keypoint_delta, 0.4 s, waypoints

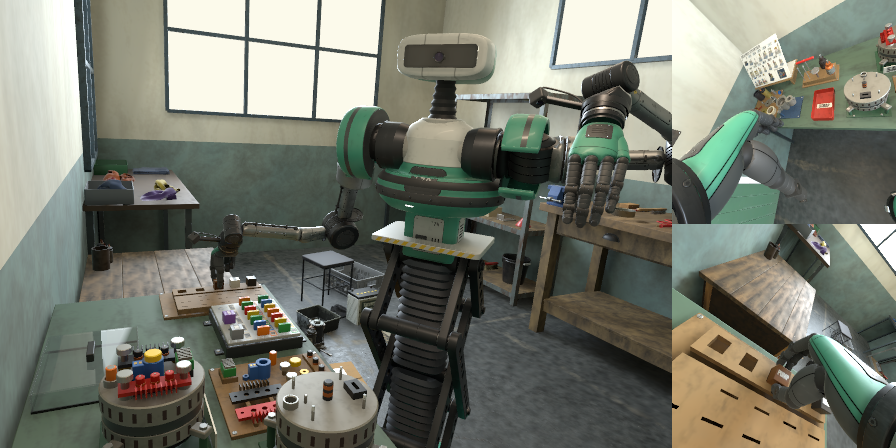R -328 509 1339, -2 100 3, -42 -3 91, 26, tips 15 26 124, 24 67 125, 6 67 125, -10 40 66, -21 39 59. L 370 115 690, 0 100 0, 49 0 87, 96, tips 15 12 123, 21 -106 124, 4 -106 125, -13 -107 122, -28 -104 102. Base. Camera 554, 1 22 97, 100 -6 0

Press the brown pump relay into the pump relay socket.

R502500500488499517504500483t504534487i498485495m499485493r500500497l501500497 L500500500500500500500501500 B500500500
